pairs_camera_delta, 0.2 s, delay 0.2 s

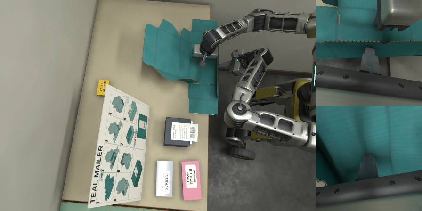R 211 -220 1099, -6 27 96, -100 -9 -3, 0. L 305 -190 1051, -60 4 80, 30 -92 26, 0. Base. Camera 1011, 1 -27 -96

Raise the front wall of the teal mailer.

R: position x=+2 y=+2 z=+8 rotation rx=+0.1 ry=+0.3 rz=-0.2 grip=+1 | L: position x=+26 y=+32 z=-7 rotation rx=+0.5 ry=-2.0 rz=+0.8 grip=+1 | base forward=+0 left=+0 turn_left=+0.0
